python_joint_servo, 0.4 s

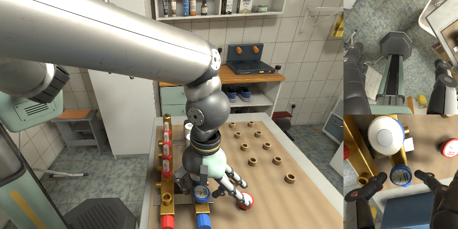R joints 36 125 -57 114 -65 19 147, 238 -624 96, 0 0 -100, 58 -82 0, 51, tips 0 -35 145, 23 102 130, 0 34 147, -23 100 132. L joints 136 5 -106 106 -65 41 -77, 408 -47 239, 0 0 -100, 0 -100 0, 126, tips 0 76 145, 23 -74 147, 0 -74 147, -23 -74 147. Torso joints 737. Base. Camera 6 -771 482, 60 61 -52, 69 -72 -4
right.servo_j([0.634, 2.182, -0.995, 1.986, -1.132, 0.336, 2.562])
right.gripper.move(0.051)
right.move_thumb(0.000, -0.035, 0.145)
right.move_index(0.023, 0.102, 0.130)
right.move_middle(0.000, 0.034, 0.147)
right.move_ring(-0.023, 0.100, 0.132)
left.servo_j([2.380, 0.095, -1.843, 1.851, -1.141, 0.720, -1.338])
left.gripper.move(0.126)
left.move_thumb(0.000, 0.076, 0.145)
left.move_index(0.023, -0.074, 0.147)
left.move_middle(0.000, -0.074, 0.147)
left.move_ring(-0.023, -0.074, 0.147)
torso.move(0.737)
base.move(0.000, 0.000, 0.000)

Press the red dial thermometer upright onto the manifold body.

right.servo_j([0.631, 2.197, -0.968, 1.985, -1.153, 0.358, 2.558])
right.gripper.move(0.052)
right.move_thumb(0.000, -0.036, 0.145)
right.move_index(0.023, 0.104, 0.128)
right.move_ring(-0.023, 0.102, 0.130)
